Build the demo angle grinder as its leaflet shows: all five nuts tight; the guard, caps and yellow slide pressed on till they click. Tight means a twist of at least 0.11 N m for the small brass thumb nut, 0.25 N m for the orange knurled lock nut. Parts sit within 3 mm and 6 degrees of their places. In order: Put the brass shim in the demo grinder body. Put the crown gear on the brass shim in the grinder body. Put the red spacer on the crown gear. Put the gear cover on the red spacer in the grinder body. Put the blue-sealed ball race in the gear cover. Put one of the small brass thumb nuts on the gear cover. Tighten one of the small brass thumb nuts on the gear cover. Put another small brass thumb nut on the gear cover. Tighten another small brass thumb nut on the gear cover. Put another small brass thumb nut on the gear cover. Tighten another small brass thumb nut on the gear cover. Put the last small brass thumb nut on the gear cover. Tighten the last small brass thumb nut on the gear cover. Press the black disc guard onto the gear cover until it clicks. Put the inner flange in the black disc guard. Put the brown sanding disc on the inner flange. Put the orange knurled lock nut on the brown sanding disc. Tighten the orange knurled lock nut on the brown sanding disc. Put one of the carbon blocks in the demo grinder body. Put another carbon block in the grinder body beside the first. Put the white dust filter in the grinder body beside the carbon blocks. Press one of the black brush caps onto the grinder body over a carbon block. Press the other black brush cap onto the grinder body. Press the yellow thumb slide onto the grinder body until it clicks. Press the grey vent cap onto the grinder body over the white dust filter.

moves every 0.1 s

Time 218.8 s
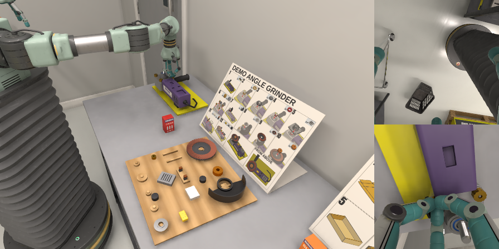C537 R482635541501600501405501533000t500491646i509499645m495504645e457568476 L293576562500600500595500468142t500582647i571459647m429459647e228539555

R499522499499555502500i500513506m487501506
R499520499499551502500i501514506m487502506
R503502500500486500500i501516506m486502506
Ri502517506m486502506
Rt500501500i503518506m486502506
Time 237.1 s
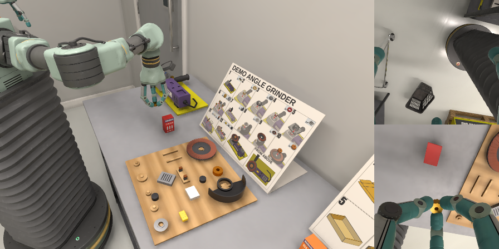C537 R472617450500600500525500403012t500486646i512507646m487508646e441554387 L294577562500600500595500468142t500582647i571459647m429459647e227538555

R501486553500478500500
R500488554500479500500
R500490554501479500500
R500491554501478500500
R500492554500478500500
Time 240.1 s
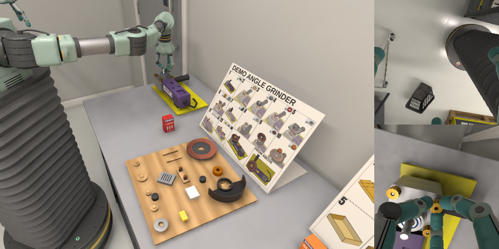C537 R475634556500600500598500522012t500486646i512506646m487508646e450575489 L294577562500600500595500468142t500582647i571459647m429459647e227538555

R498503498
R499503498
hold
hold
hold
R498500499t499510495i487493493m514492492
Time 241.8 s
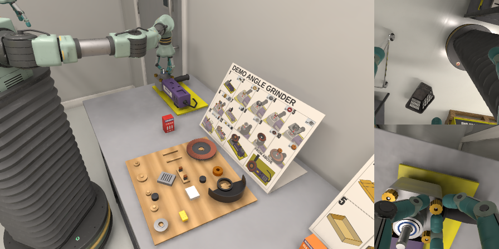C537 R475637556500600500598500522022t500481646i516509646m483510646e450577489 L294577562500600500595500468142t500582647i571459647m429459647e227538555

R499491498m500500501
R499484498i501501501
R499486499
hold
R498497499
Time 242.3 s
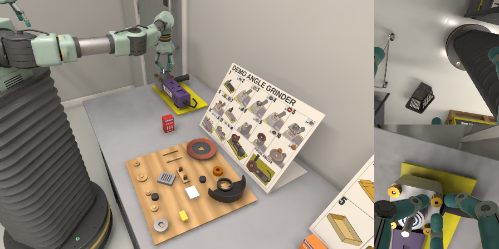C537 R475633555500600500598500522024t500480646i518510647m483510647e451575488 L294577562500600500595500468142t500582647i571459647m429459647e227538555

Rt500503501i496498500m504498500
Rt500504501i495497500m505497500
Rt500505500i495497500
Rt500506500i495497500m505497500
Rt500506500i495497500m505497500
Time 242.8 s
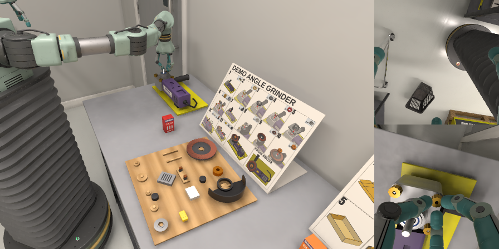C537 R475633555500600500598500522013t500486647i513507647m488507647e451575488 L294577562500600500595500468142t500582647i571459647m429459647e227538555

Rt500502499i498499499m501499499
Rt500506497i491495496m508495496
Rt500501499i499499499m501499499
Rt500505498i494496497m506497497
Rt500508496i490494494m511494494
Rt500511494i485492490m515492490
Rt500510495i487493492m513493492
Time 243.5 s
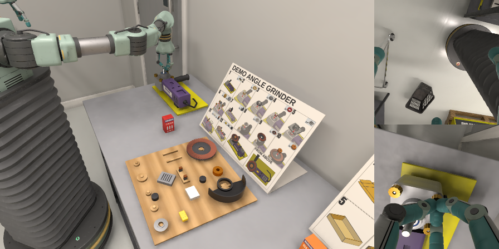C537 R475633555500600500598500522000t500493645i506503645m494503644e451575488 L294577562500600500595500468142t500582647i571459647m429459647e227538555

R499500499t500508496i489494493m511494493
R499505499m510494494
R499510499500503500500t500507496i490495494m509495494
R499509499500521499500t500506497i491495495m509495495
R499507498500541499500t500505498i493496496m507496496
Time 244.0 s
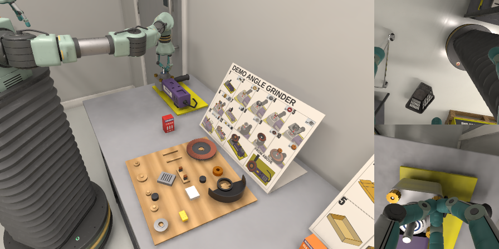C537 R475634555500600501600500507000t500493644i506503645m494503645e450576489 L293576562500600500595500468142t500582647i571459647m429459647e227538555

R500507498499554500500i492495495m508495495
R500507498499558501500
R500507498499559500500i492495495
R499507498500559500500
R499507498500559500500m508495496
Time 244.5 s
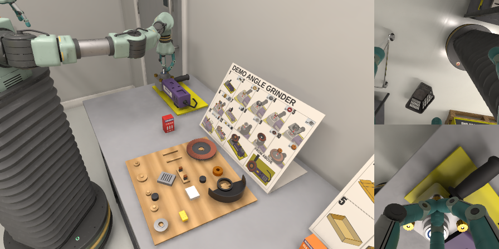C537 R475634556500600500565500424000t500493644i506504645m495504644e450578489 L294577562500600500595500468142t500582647i571459647m429459647e227539555

R499507498500560500500
R499507497500560500500i492495496m507495496
R498507498499560500500t500501499i496498498m503497498e497502503
R498507498499559501500e497501503
R498507498499559501500e497502504
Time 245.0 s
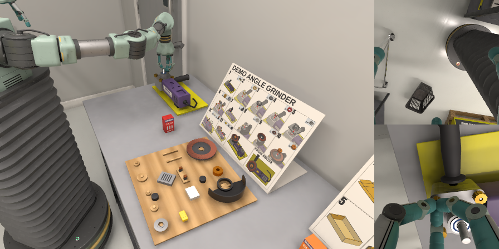C537 R475634555500600500485500401000t500492645i507503644m495503644e450578489 L294576562500600500595500468142t500582647i571459647m429459647e227538555

R498506499500559500500t500504499i495498498e498504503
R498506499500559500500i493498498m505497498
R498506499500559500500t500505498i492497497m506497497e498504502
R498506499500559501500t500506497i491496496m507496496e497505503
R499506499500559501500t500507496i490496495m508495495e498502505
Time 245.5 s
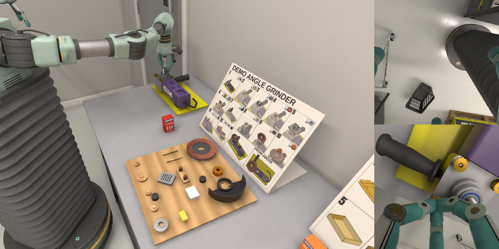C537 R475634555500600501407501463000t500492645i507501644m495503644e450579489 L294576562500600500595500468142t500582647i571459647m429459647e227538555

R499506499500559500500t500508496i489495495m509495495e498503503
R497506498499560500500t500508496e497505503
R497506498500560500500t500508496i491498495m507496495e498505502
R497506498500560500500t500507496i491499496m507496496e498503503
R497506498500559500500t500507497i492499497m506497497e498504502
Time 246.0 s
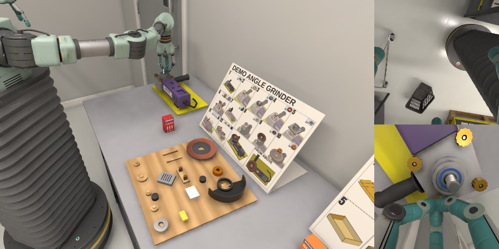C537 R475634555501600500416500555000t500491645i506500644m495502644e450578489 L294577562500600500595500468142t500582647i571459647m429459647e227538555

R497505499500559500500i492499496m507497496e498504504
R497504499500556501500t500509496i491498496m508496496e498502504
R497499499500538501500e499497504
R498493499500518501500t500508496
R498492500i491498496
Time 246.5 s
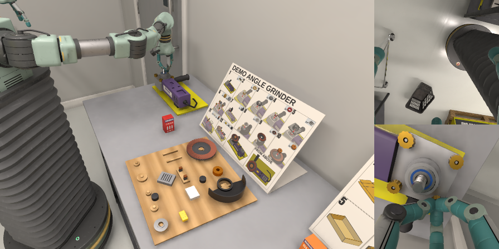C537 R475634555500600500464500593000t500492646i507502645m495503645e450578489 L294577562500600500595500468142t500582647i571459647m429459647e227538555

Rt500499501i502503502m497502502
hold
hold
R499498498
hold
hold
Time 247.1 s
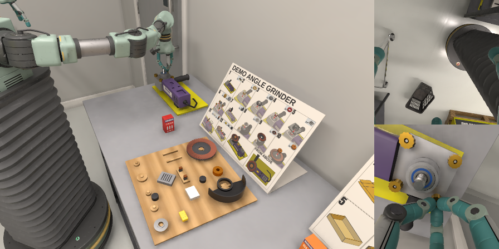C537 R475633555500600500464500593003t500490647i508504646m492505646e450577489 L294577562500600500595500468142t500582647i571459647m429459647e227538555

hold
R499499498
hold
hold
hold
R499498499500479500500
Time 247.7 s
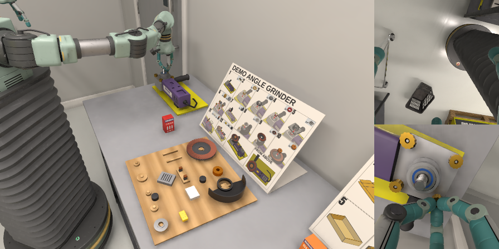C537 R475633555500600500464500593003t500490647i508504646m492505646e450577488 L294577562500600500595500468142t500582647i571459647m429459647e227538555

R499498499500458500500
R499498499500444500500
R499498499500441500500
R499499499500441500500
R499498499500441500500
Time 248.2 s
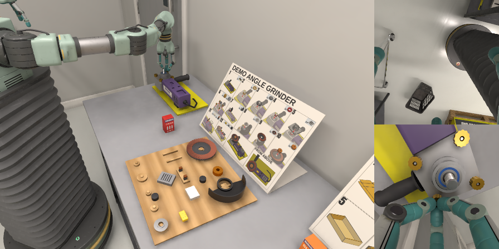C537 R475633555500600500407500538003t500490647i508504647m492505646e451574489 L294577562500600500595500468142t500582647i571459647m429459647e227538555

R499499499500441500500
R498498498500441500500
R498498499501441500500
R499498498500441500500
R499499499500441500500
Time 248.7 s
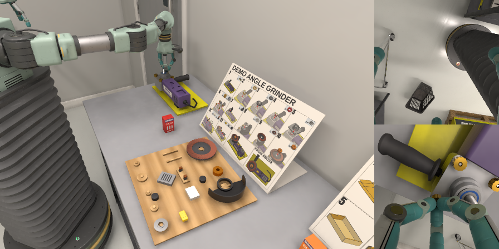C537 R475633555500600500416500446003t500490647i508504647m492505646e451571488 L294577562500600500595500468142t500582647i571459647m429459647e227538555

R499498499500441500500
R498499499500441500500
R499498499500441500500
R498498499500441500500
R499498499501441500500
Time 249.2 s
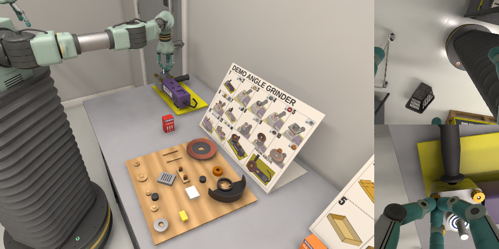C537 R475633555500600499486499401003t500490647i508504647m492505646e451569489 L294577562500600500595500468142t500582647i571459647m429459647e227538555

R499499498500441500500
R499498498500442500500
R499498499500441500500
R498498499500441500500
R499499498500441500500
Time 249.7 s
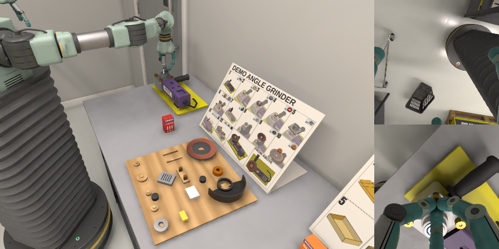C537 R475633555500600500579500439003t500490647i508504647m492505646e451567489 L294577562500600500595500468142t500582647i571459647m429459647e227538555

R499498499500441500500
R499498498500441500500
R498499499500445500500
R498506498500463500500
R499511499500486500500
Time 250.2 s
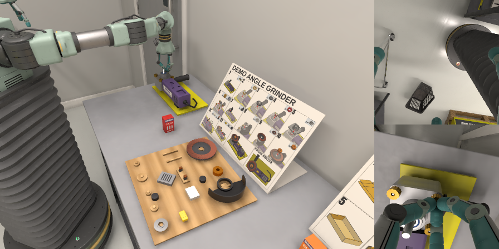C537 R475633555500600500598500521003t500490647i508504647m492505646e451566489 L294577562500600500595500468142t500582647i571459647m429459647e227538555

R499510499500517500500e496513506 Le501501501
R498509498499541501500
R498509498499555501500
R499509499499559501500i500501501m500500501
R499509499500560501500
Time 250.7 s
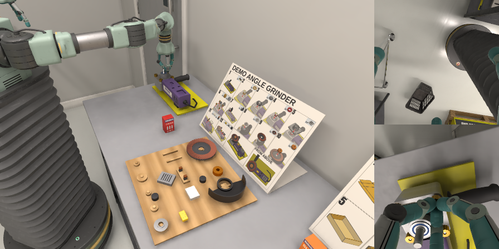C537 R475634555500600500594500465003t500490647i508504646m492505646e451568489 L294577562500600500595500468142t500582647i571459647m429459647e227539555

R499508498500560500500i501502502
R499508498500560500500m500500502
R498508498500561501500m497499502
R498508497500561500500i502503502m496498502
R498508498500560500500i502503502m495498502
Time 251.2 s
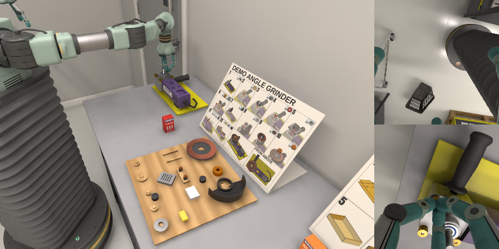C537 R476634555500600501525500403001t500490647i508503646m495506646e451570489 L294577562500600500595500468142t500582647i571459647m429459647e227539555

R498508499500560501500i502504503m494497503
R498508499500560501500m493497503
R498508499500560501500i502505503
R498509499499560500500m492497503
R498509500500560500500
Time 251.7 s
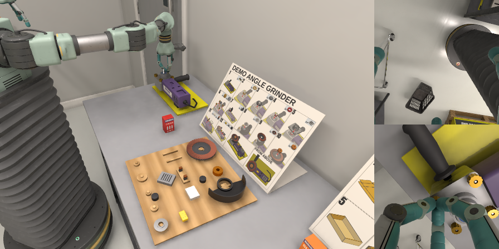C537 R475634555500600500435501424001t500490647i508503646m495505646e451571489 L294577562500600500595500468142t500582647i571459647m429459647e227539555

R498509500500560500500m491497503
R499509500500560501500i502506503
R499509500500561501500i502506503m491498503
R498509499500561500500e498514503
R498509498500561499500i503509503m492500503
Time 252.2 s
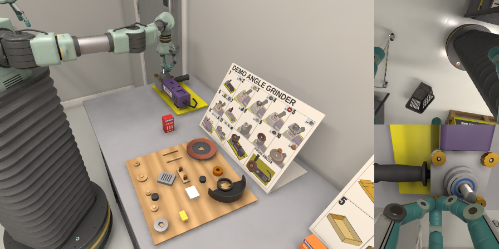C537 R475634555500600500400500509001t500490647i508501646m492502646e450574489 L294577562500600500595500468142t500582647i571459647m429459647e227539555

R499509499500560500500
R499509499500560500500i503510503m492502503
R499508499500560500500i503511503
R499507499500557500500m491503503
R499501499500539500500i503512504m492504504
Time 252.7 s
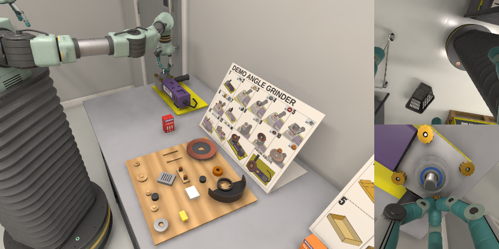C537 R475634555501600501449500586002t500490647i507502646m492502646e450577489 L293577562500600500595500468142t500582647i571459647m429459647e227539555

R499496499499519500500i504512504
R500495500m493505504
R500496499500502500500i503503502m498503502
Ri499494498m505500498
Ri498492497m506498497
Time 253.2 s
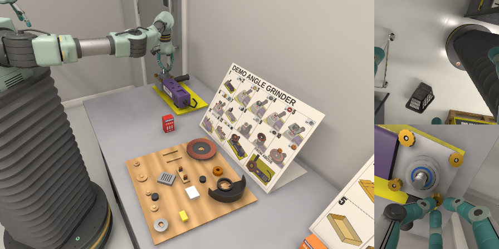C537 R475633556500600500464500593011t500490647i511512649m486506649e450576489 L294577562500600500595500468142t500582647i571459647m429459647e227538555

hold
Rm503499499
Ri499498500
R498499500500489500500i499499500
R498498499500468500500
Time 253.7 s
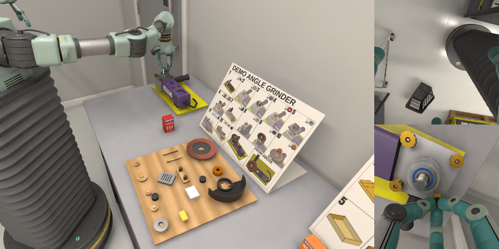C537 R475633555500600500461500592003t500490647i509505647m492505647e450576489 L294577562500600500595500468142t500582647i571459647m429459647e227538555

R499498499500451500500
R499498498500443500500
R499499498500442500500
R499498499500441500500
R499498499500441500500
